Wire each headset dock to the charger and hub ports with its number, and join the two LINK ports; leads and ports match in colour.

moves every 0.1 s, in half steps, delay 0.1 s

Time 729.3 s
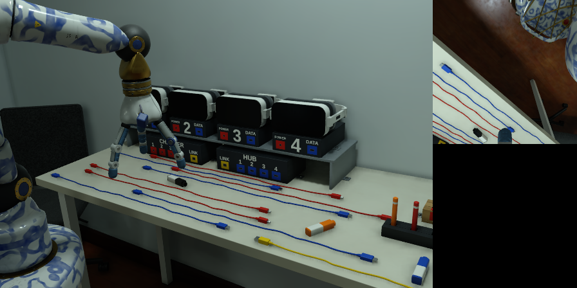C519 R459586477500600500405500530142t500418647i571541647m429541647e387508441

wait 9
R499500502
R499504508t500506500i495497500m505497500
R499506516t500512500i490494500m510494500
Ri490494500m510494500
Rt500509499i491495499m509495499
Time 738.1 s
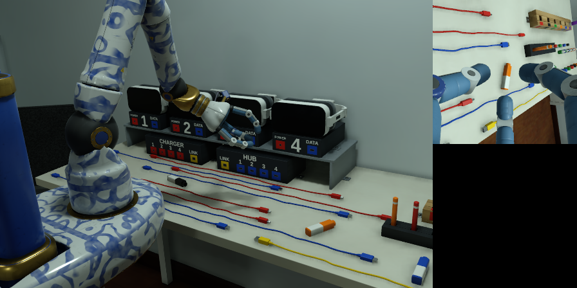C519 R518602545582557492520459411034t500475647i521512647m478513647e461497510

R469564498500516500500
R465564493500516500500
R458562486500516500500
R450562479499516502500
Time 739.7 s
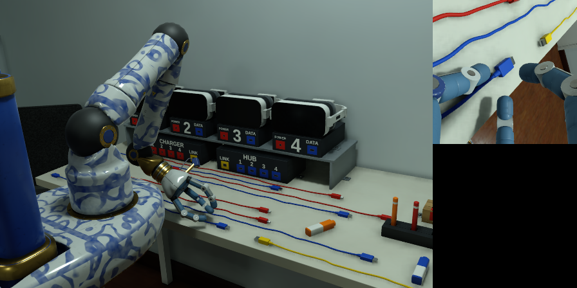C519 R487643524574557465489459409035t500475647i522512647m478513647e470530544

R543508472497510501500
R543516472497508501500
R529522482499504502500e528520492
R513516492e520516496
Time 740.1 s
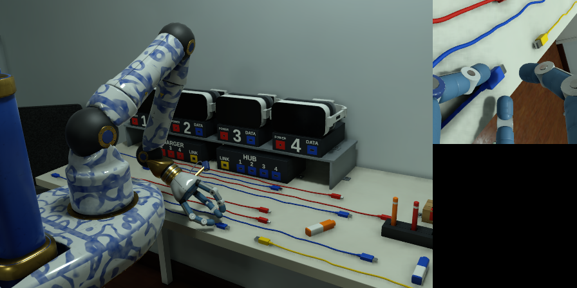C519 R494646519572557460485457411035t500475647i522512647m478513647e476532541

R503504497500500500500
hold
hold
hold
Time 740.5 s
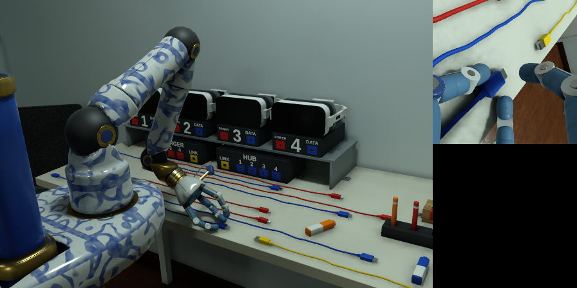C519 R495647518571558460485457411035t500475647i522512647m478513647e477533541

R500504500
R500506500
R499508502
R500508500t500499500
R501498498m500500499
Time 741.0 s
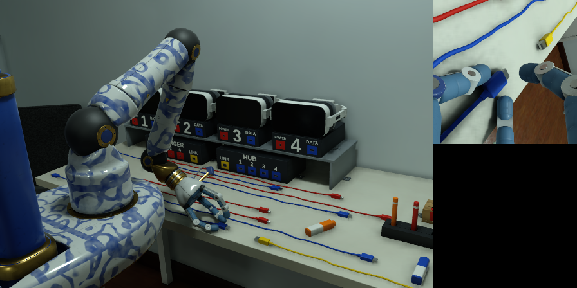C519 R495648518572557460484458411033t500477646i522512647m478513647e477534541

hold
Rt500497501
Rt500499500
hold
hold
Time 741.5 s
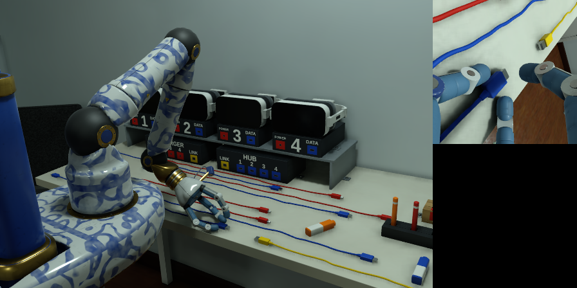C519 R495648518571558460485457411034t500475646i522512647m478513646e477534541

R499504502t500504500i495497499m503498500
R499508502t500510500i490494499m508495500
R500508500t500511501i489494500m510494501
R501508498t500509501i496498500m510494500
R501506498t500498501i496498500m500499500
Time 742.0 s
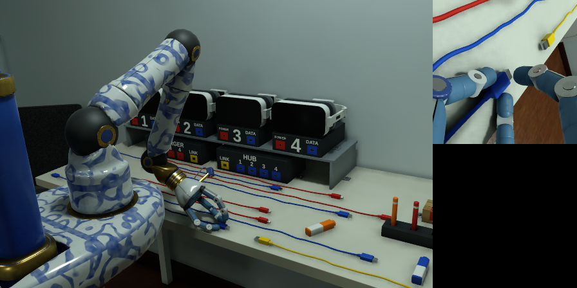C519 R495649518572557460485458411017t500485646i513507647m484510648e477535542

R501506498t500501498i496498497m505494496
Rt500505496i491495494m510490492
Rt500508496i488493492m514488491
R498498499m512489492
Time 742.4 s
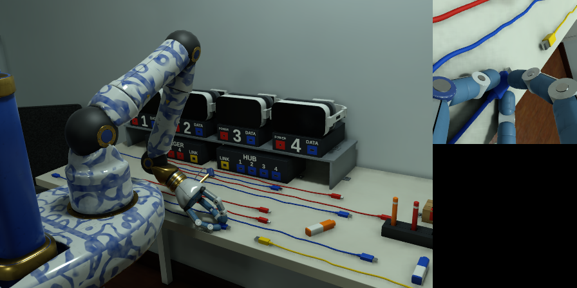C519 R496649518572557460484458411011t500486645i507504643m486511646e477536542

R498490499i495497498
R501482498t500506497i501500501m507489494
R501480498t500505498i504502503m504490496
R500488500
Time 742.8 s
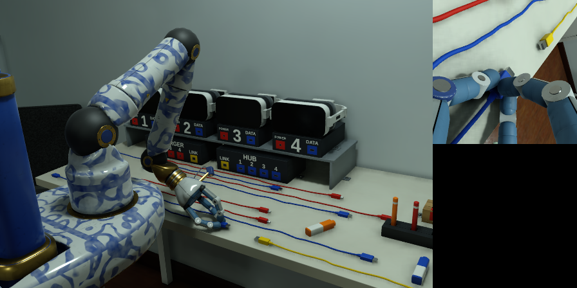C519 R495647518571558460485458411006t500486646i502501640m488511646e476532540

R500496500t500504498i504503502m502491497
Rt500504498i504503502m501492498
hold
Ri502501501
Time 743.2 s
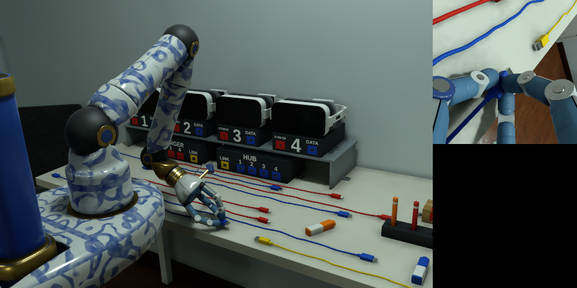C519 R495646518571558460485457411011t500484646i506504643m485509646e476532540

R505488510t500506498i499499500m505493497
R519462531500496500500t500506497i498499499m507493496
R534446551500488500500
R545452569499474497500
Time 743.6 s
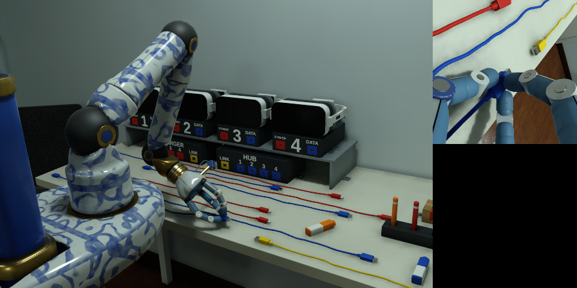C519 R498640523572558462487457410011t500485646i506504643m485509646e474524536

R547464581499466497500e489470482
R544472584501462498500t500507497i498498499m508491495e494478485
R538478578501462496500t500509496i496497497m510490494e495484490
R528486570501462496500t500510495i494497496m512489492
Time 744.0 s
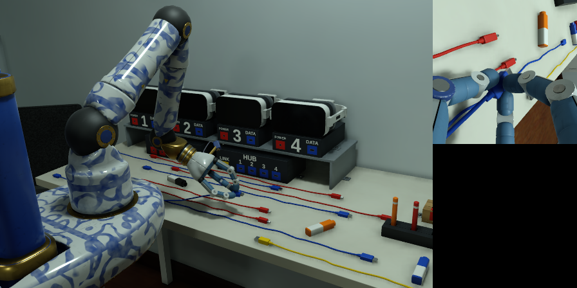C519 R508633541580557480508457410010t500485646i505503642m485509646e472519533

R520492561501462498500t500511495i494497496m514488492
R517494556501462498500t500513494i494497496m515486490
R516496556503460499500t500513493
R516498554503460499500m514485490
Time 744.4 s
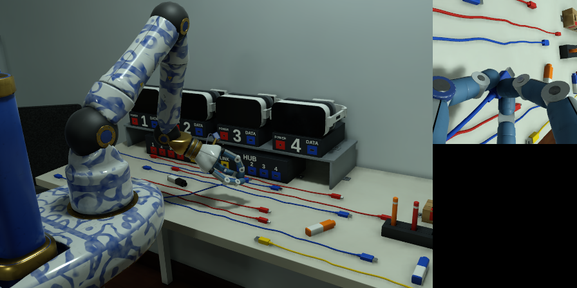C519 R513631555583555503532457416005t500486645i499500639m487510646e472517532

R514498549503462499500
R512498546503462499500
R509500545501462498500m513484490
R507500542500460500500
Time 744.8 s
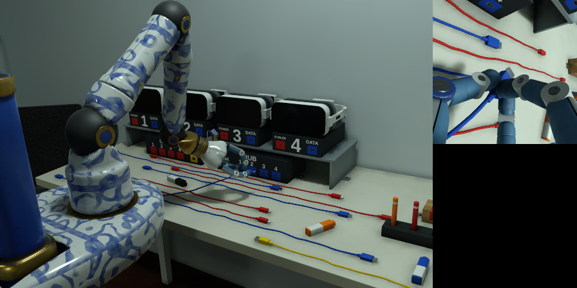C519 R516630566580554527554457427005t500486645i499500639m487510646e474517530

R505500537502460501500
R502500532503462499500
R499502529503462499500
R498502527502462501500
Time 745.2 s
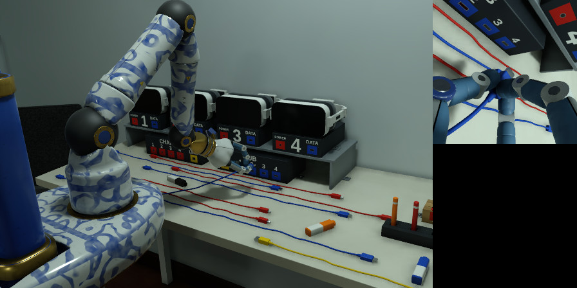C519 R517630575570553548571456445005t500486645i499500638m487510646e478517526

R496502520502462501500m513483490
R494502519502462501500
R493504516504462501500
R491504516504460501500
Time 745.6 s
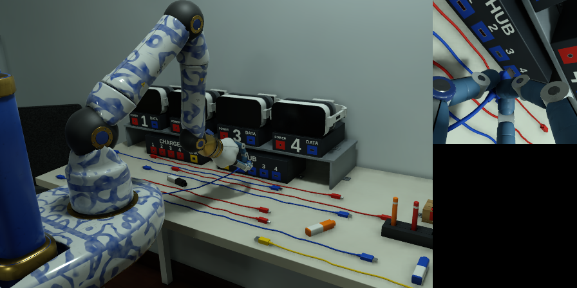C519 R515630581554553566584456467006t500486645i499500638m487509646e483517520

R491506516502462501500
R491506520502464501500m513482490
R489512526502470501500
R484526537
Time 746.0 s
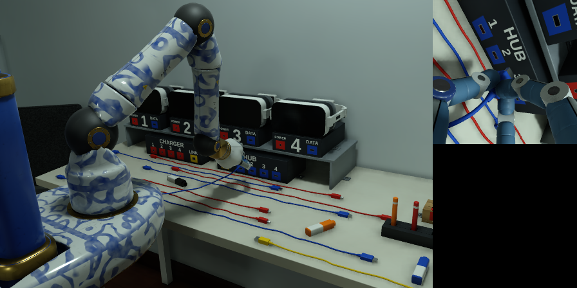C519 R513631585534552579589457490006t500486645i499500638m486509646e489520516

R481538544t500510495i503502502m509485492
R483546539t500509496i504502503m508486493
R489546526t500511495i502501502m510484492
R496542513t500512494i498498499m512484490
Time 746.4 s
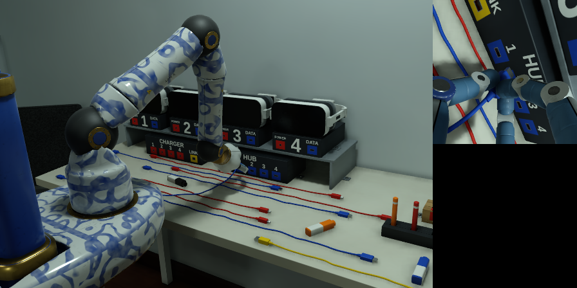C519 R509640594531552580590457493006t500485646i501501640m486509646e491530523

R500532506t500510495i501500500m508488493
Rt500506498i505503503m505492496
hold
hold
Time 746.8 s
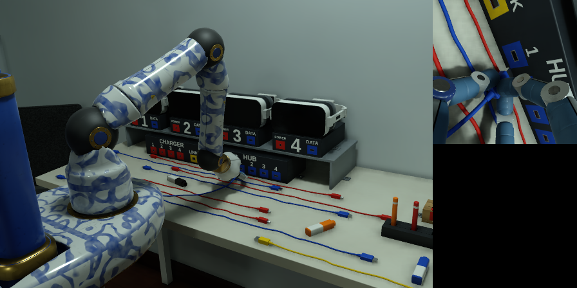C519 R509646595531551580590457493008t500485646i502501641m485509646e492534525

Rt500506497
R499500502500498500500
R498500508499496502500
R498498514497494501500
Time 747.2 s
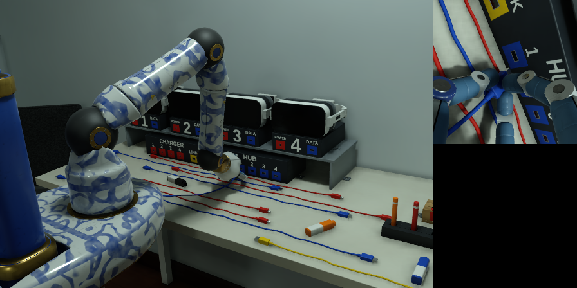C519 R509646595530552580590457494010t500485646i505503643m485509646e492534525

R499498516496494501500
R499498516496494501500
R499498516497494501500
R500498513497494501500
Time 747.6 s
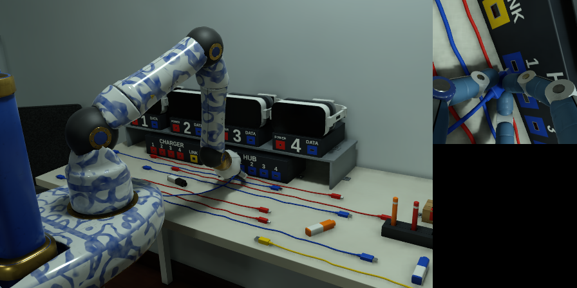C519 R508645599526554580591458499010t500485646i505503643m485509646e492533525

R504500508
R507498504
R510498503
R510500503
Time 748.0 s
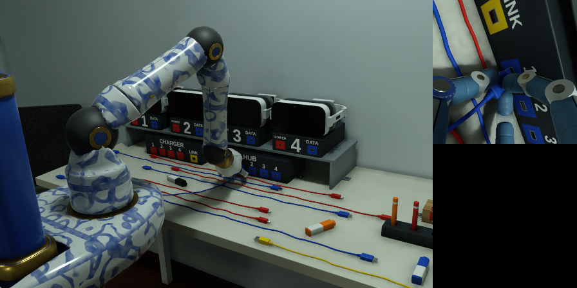C519 R509645601524555580591458501010t500485646i505503643m485509646e492533525

R508500502
R507500504500504500500
R502500507500516500500
R497502510500524500500t500508497i498499499m508491496
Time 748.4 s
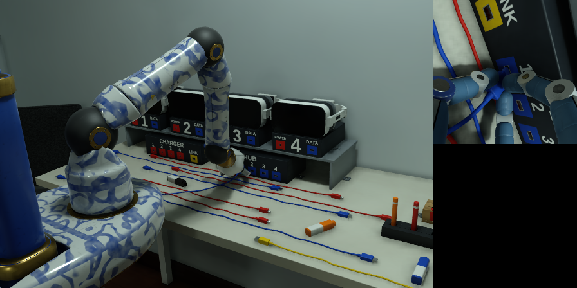C519 R511645601526555579591458499010t500484646i505503643m485508646e491533526

R494504511500528500500t500510495i496498497m509490494
R496504511500530500500t500511495i495497496m511489493
R496504513500530500500t500512494i494496496m513488492
R496502511501526498500t500513494i494497497m514487491
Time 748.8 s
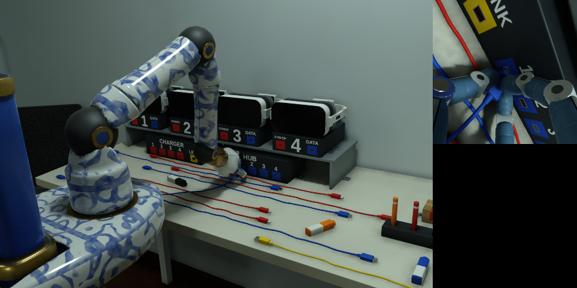C519 R510646602541555572589459480007t500485646i502501640m486508646e484533534

R501502509501514498500t500514493i495497497m515486490
Ri497498498
Rt500513494
hold
